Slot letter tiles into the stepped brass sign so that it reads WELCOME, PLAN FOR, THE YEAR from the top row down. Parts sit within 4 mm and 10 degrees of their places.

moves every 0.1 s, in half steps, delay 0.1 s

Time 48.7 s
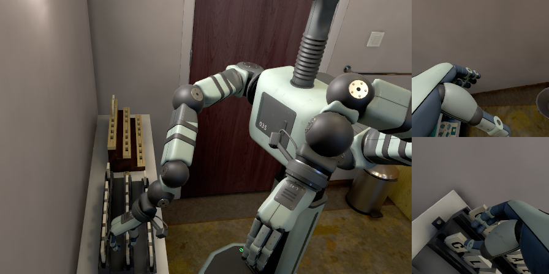C534 R467691390500600500402500480020t512523604i520556605m506555605r492534555e502606451 L539610338500600500567500575081t513510603i518411604m503411605r489410602e620566359

hold
hold
R499498506
R499498508
hold
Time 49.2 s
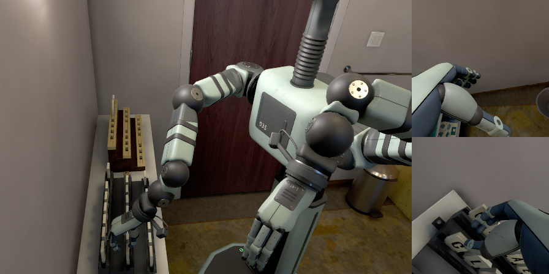C534 R467691391500600500402499480020t512523604i520556605m506555605r492534555e502606451 L539610338500600500567500575081t513510603i518411604m503411605r489410602e621566359

hold
hold
R507502505
R511508508
R509512507
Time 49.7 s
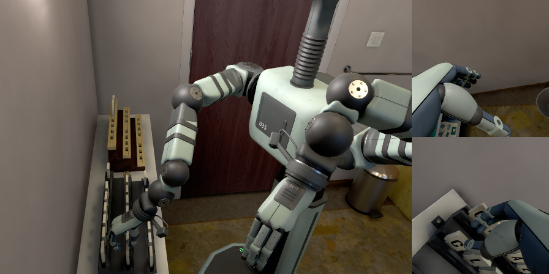C534 R468692391500600500402499480020t512523604i520556605m506555605r492534555e502606451 L539610338500600500567500575081t513510603i518411604m503411605r489410602e621566359

R505514505t500502500i500498500m500498500
R502518502t501504500
R502524502t501508498i500496499m499496499r500500498
R502520502t500502500i500498500m500498500r500500501
R500514502t500503500i500496500m500495500r500500501
